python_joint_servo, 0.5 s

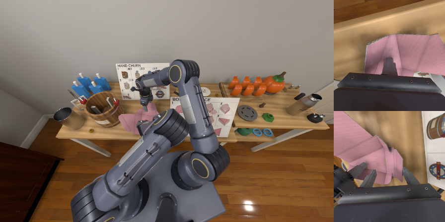R joints -13 60 3 74 -25 55 153, 553 -55 110, -3 2 -100, 85 -52 -3, 75. L joints -70 85 -46 114 -29 -19 49, 448 2 17, 53 -2 -85, 52 80 30, 0. Torso joints 558. Base. Camera 39 -24 780, 52 -18 -83, -33 -94 0
right.servo_j([-0.234, 1.039, 0.056, 1.299, -0.442, 0.968, 2.670])
right.gripper.move(0.075)
left.servo_j([-1.216, 1.492, -0.798, 1.996, -0.506, -0.333, 0.851])
left.gripper.move(0.000)
torso.move(0.558)
base.move(0.000, 0.000, 0.000)

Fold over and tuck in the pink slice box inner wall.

right.servo_j([-0.195, 1.124, 0.032, 1.192, -0.455, 0.955, 2.618])
right.gripper.move(0.105)
left.servo_j([-1.212, 1.504, -0.796, 1.987, -0.502, -0.338, 0.852])
